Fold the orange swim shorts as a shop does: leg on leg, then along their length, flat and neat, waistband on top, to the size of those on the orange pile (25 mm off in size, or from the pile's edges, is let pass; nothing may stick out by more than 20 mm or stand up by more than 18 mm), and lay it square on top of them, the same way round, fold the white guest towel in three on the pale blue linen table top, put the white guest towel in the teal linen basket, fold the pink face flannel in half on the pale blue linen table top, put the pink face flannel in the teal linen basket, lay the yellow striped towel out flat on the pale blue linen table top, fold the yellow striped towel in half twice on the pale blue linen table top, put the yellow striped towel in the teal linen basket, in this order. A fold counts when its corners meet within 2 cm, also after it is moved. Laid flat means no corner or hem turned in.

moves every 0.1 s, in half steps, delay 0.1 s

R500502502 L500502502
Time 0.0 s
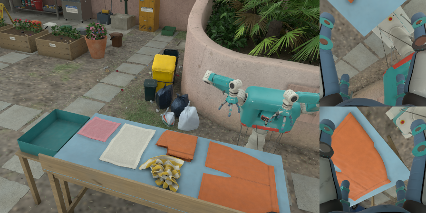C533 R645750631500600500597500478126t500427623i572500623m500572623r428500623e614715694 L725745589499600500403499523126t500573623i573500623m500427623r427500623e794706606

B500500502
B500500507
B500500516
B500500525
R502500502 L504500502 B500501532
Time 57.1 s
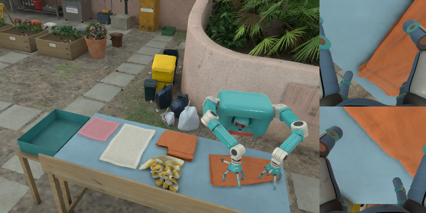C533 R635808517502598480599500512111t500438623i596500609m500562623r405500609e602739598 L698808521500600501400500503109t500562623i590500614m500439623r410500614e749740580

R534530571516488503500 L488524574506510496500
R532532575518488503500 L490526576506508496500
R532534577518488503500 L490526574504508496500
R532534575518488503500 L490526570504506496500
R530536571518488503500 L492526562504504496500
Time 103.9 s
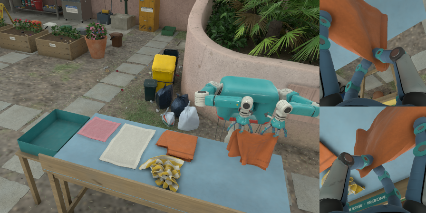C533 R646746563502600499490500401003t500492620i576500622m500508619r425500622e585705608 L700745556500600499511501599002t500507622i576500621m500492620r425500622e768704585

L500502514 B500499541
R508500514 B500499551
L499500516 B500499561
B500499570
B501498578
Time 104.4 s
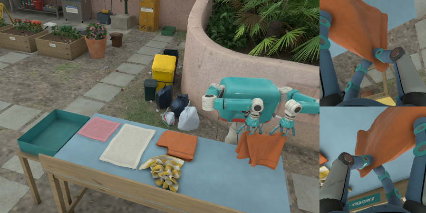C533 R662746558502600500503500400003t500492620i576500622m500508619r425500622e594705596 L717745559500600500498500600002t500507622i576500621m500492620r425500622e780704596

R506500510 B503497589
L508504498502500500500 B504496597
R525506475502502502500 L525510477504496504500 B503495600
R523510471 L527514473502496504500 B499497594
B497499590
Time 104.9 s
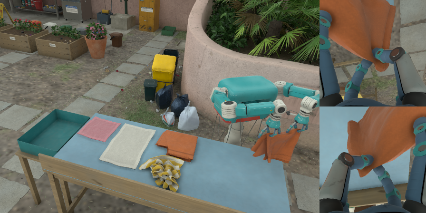C533 R698746554502600500532500405003t500492620i576500622m500508619r425500622e625706573 L750746571501600501469500595002t500507622i576500621m500492620r425500622e799706622

R496494514498502500500 B498504576
R504494514 B499508574
L514506498 B500511578
B502514578
R515512482 L518514485 B503514578
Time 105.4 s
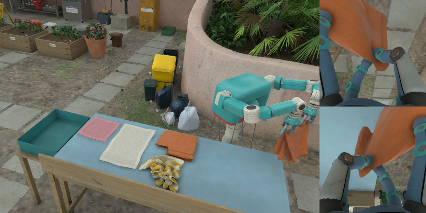C533 R729745564502600500559499419002t500492620i576500622m500508619r425500622e660706559 L774744595501600499442501581002t500507622i576500621m500492620r425500622e808707658

L508504500 B501514570
B500518555
B500521553
B499523551
B498524547
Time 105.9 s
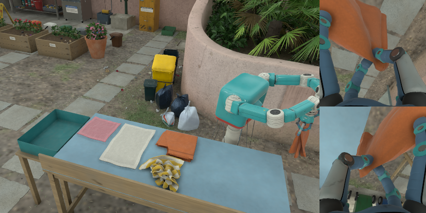C533 R757746574501600501577500436002t500492620i576500622m500508619r425500622e692707553 L793745616501600500423501564002t500507622i576500621m500492620r425500622e808708687

B498526543
L496498504 B498528532
B498530521
R500500500 B497531516
B497532508
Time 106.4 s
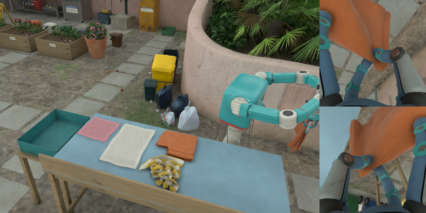C533 R770746582501600501585500447002t500492620i576500622m500508619r425500622e709707553 L800745628501600500416500554002t500507622i576500621m500492620r425500622e805708702

R496498504 L496498504 B494532504
B486533502
B476531512
B468529525
B460528526
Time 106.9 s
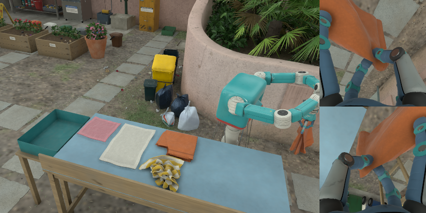C533 R761746583501600501583500444002t500492620i576500622m500508619r425500622e702707555 L794745627501600501418500557002t500507622i576500621m500492620r425500622e802708701

L500502506 B452527526
B446526526
B440525526
B434523526
B430522527
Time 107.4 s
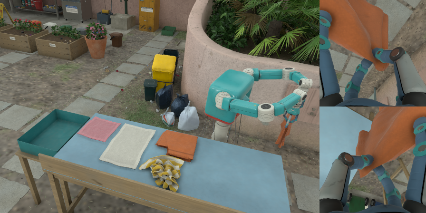C533 R740746598501600501583500444002t500492620i576500622m500508619r425500622e682707569 L772745643501600500418500557002t500507622i576500621m500492620r425500622e782708716

B427521527
B425519527
B425518527
B426517527
B428515527
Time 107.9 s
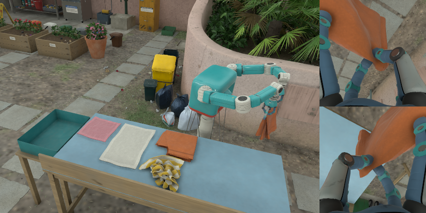C533 R710746620501600501583500444002t500492620i576500622m500508619r425500622e652707590 L742745665501600500417501556002t500507622i576500621m500492620r425500622e752708737

B431514527
R502500502 B436513527
B442512527
B449511527
B457510527
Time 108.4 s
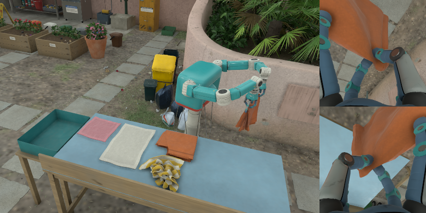C533 R683745639501600501583499444002t500492620i576500622m500508619r425500622e625707609 L715745684501600500417501556002t500507622i576500621m500492620r425500622e725708756

B465510527
B474510526
L484492514 B484510526
B492510523
B496511511
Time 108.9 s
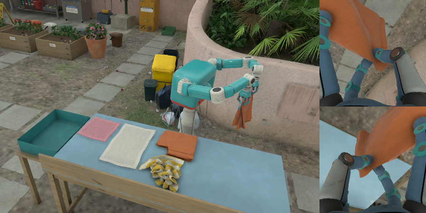C533 R675745647502600501584499446002t500492620i576500622m500508619r425500622e614706617 L705745693501600500416501554002t500507622i576500621m500492620r425500622e712707767

R504504498 L504504500 B497512493
B498512480
B499512466
L500500504 B498512452
R490496506 B497510449
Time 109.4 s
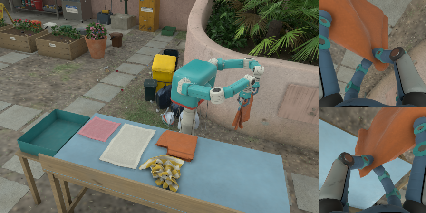C533 R673747643500600501582500442002t500492620i576500622m500508619r425500622e612707617 L706746687500600500418500558002t500507622i576500621m500492620r425500622e712707765

B497507454
B498504450
R504502506500502500500 L504504506 B498502439
L490502506500502500500 B500504423
R479490517 B501505408
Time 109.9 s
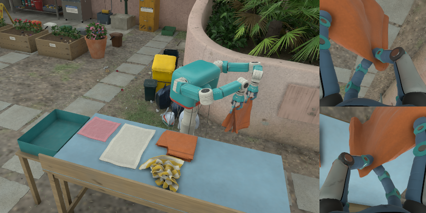C533 R657747631501600502571501430002t500492620i576500622m500508619r425500622e590706616 L696747669500600501429499570002t500507622i576500621m500492620r425500622e715707747

L483492521 B503507392
B506509381
B508510370
R497514470 B504511374
B497508393
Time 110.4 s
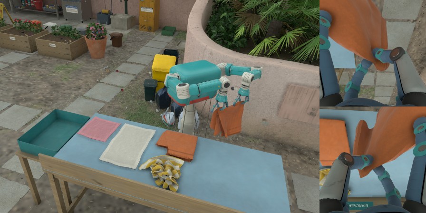C533 R620744620502600499546498411002t500492620i576500622m500508619r425500622e553706619 L669744644501600499454501589001t500507621i576500621m500492620r425500622e711706711

B496504412
B498502409
B503498398
B506496391
L475514475 B505497396
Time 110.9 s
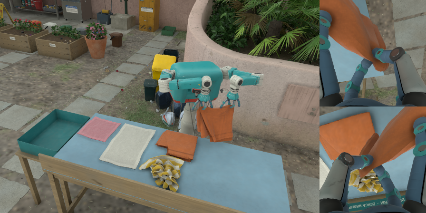C533 R589742624501600497520497402002t500492620i576500622m500508619r425500622e522706639 L643743633500600497481503598001t500507622i576500621m500492620r425500622e701706681

L476526439 B500497416
R495516476 L497510476 B500501433
B499498442
L509490520 B499495451
B500492454
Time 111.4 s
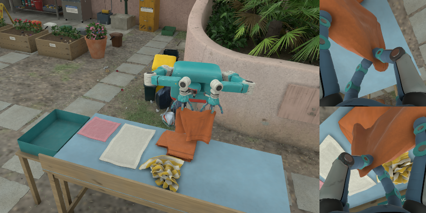C533 R553745624501600499490499400002t500492620i576500622m500508619r425500622e495708663 L608745618500600499511501599002t500507622i576500621m500492620r425500622e673707647

B500491455
B500492462
R506496506 B500491470
L504494512 B500489481
B500488488
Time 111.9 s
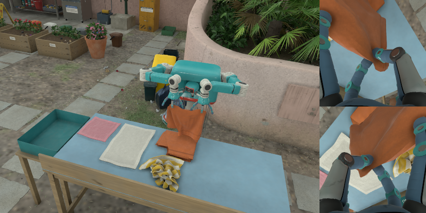C533 R538745629502600499476499403002t500492620i576500622m500508619r425500622e486708678 L591745616501600499524501597002t500507622i576500621m500492620r425500622e659707635

R502504496 L504502498500498500500
L504500502
R502498506
hold
L500502500
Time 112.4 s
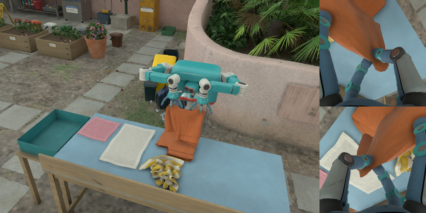C533 R537746629501600499475499403002t500492620i576500622m500508619r425500622e486708679 L590745615500600499525501597002t500507622i576500621m500492620r425500622e657707634

hold
hold
B500500500
hold
hold
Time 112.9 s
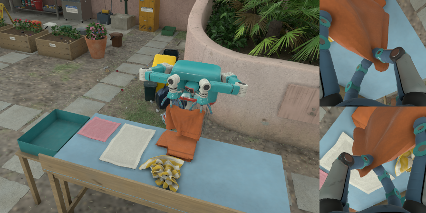C533 R537746629501600499475500403002t500492620i576500622m500508619r425500622e486708679 L590745615501600499524501597002t500507622i576500621m500492620r425500622e657707634

hold
hold
hold
hold
hold
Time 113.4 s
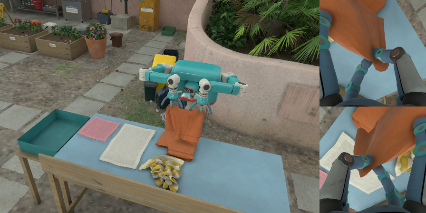C533 R537746629501600499475500403002t500492620i576500622m500508619r425500622e486708679 L590745615501600499525500597002t500507622i576500621m500492620r425500622e657707634

hold
hold
hold
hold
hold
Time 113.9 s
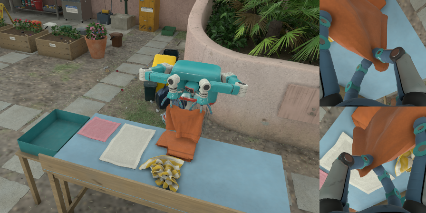C533 R537746629501600499475500403002t500492620i576500622m500508619r425500622e486708679 L590745615501600499525500597002t500507622i576500621m500492620r425500622e657707634

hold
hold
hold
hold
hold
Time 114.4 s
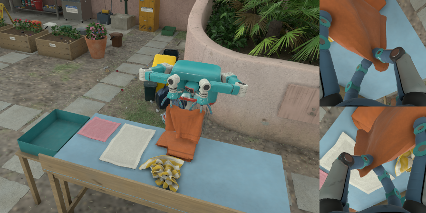C533 R537746629501600499475500403002t500492620i576500622m500508619r425500622e486708679 L590745615501600499525500597002t500507622i576500621m500492620r425500622e657707634

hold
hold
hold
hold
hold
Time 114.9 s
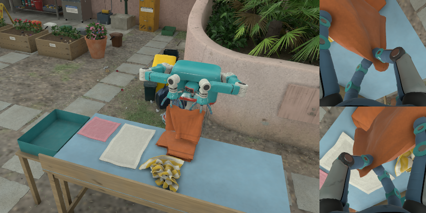C533 R537746629501600499475500403002t500492620i576500622m500508619r425500622e486708679 L590745615501600499525500597002t500507622i576500621m500492620r425500622e657707634

Rt500517488
hold
hold
hold
hold
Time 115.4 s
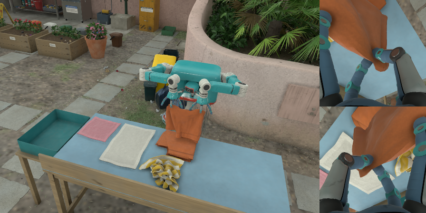C533 R537746629501600499475500403002t500492620i576500622m500508619r425500622e486708679 L590745615501600499525500597002t500507622i576500621m500492620r425500622e657707634

hold
hold
hold
hold
hold
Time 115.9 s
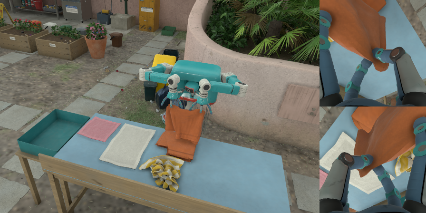C533 R537746629501600499475500403002t500492620i576500622m500508619r425500622e486708679 L590745615501600499525500597002t500507622i576500621m500492620r425500622e657707634

hold
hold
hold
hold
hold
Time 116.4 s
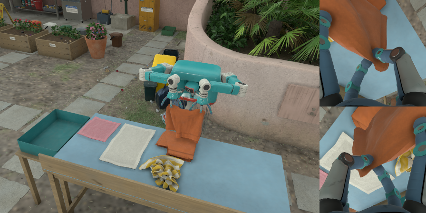C533 R537746629501600499475500403002t500492620i576500622m500508619r425500622e486708679 L590745615501600499525500597002t500507622i576500621m500492620r425500622e657707634

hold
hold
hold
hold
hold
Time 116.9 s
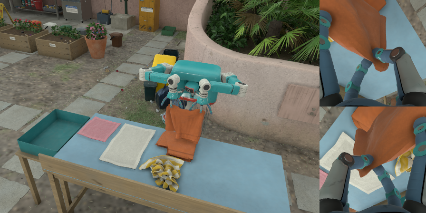C533 R537746629501600499475500403002t500492620i576500622m500508619r425500622e486708679 L590745615501600499525500597002t500507622i576500621m500492620r425500622e657707634

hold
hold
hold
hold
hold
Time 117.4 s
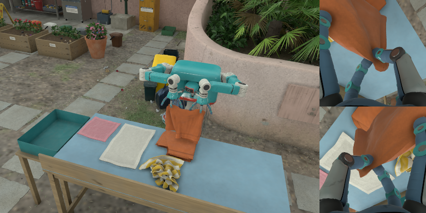C533 R537746629501600499475500403002t500492620i576500622m500508619r425500622e486708679 L590745615501600499525500597002t500507622i576500621m500492620r425500622e657707634

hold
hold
B506500500
B520500500
B534500500
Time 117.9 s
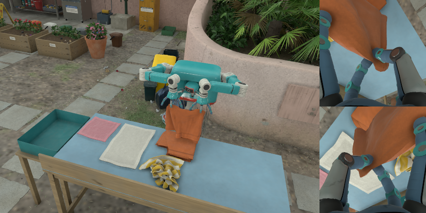C533 R536745628501600499475499403002t500492620i576500622m500508619r425500622e486708678 L589745614500600499525501597002t500507622i576500621m500492620r425500622e657707633

B541500501
B539500502
B528500502
B513500503
hold
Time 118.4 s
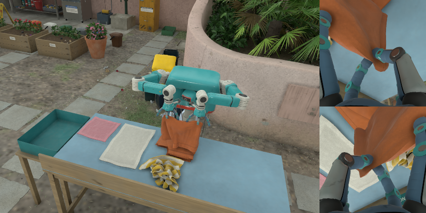C533 R529750602502600502474503403002t500492620i576500622m500508619r425500622e479707663 L582750587502600503524497597002t500507622i576500621m500492620r425500622e654706615

hold
hold
R502510494
L503494528
hold
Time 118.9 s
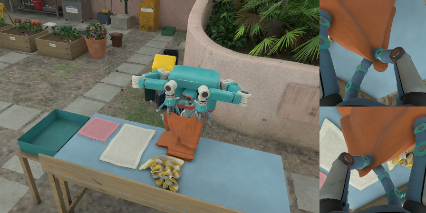C533 R531746608502600499474500403002t500492620i576500622m500508619r425500622e478706662 L585745594500600500523500597002t500507622i576500621m500492620r425500622e657705615

hold
R506508504502496500500 L496506510
R511502516 L499502522500506498500
R507494516498500500500 L503496518498502500500
R504498510
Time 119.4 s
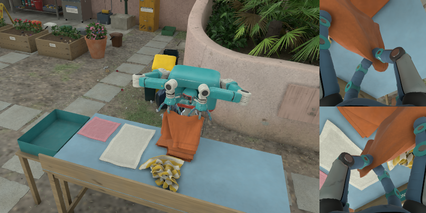C533 R532745609502600499474500404002t500492620i576500622m500508619r425500622e478705662 L585745595500600500523500597002t500507622i576500621m500492620r425500622e657704615

hold
R506502508500496502500 L498502512
R500502498498496502500 L492502504498506500500
R496504486496496502500 L486502490496506500500
R489504474494496502500 L479504479492506500500
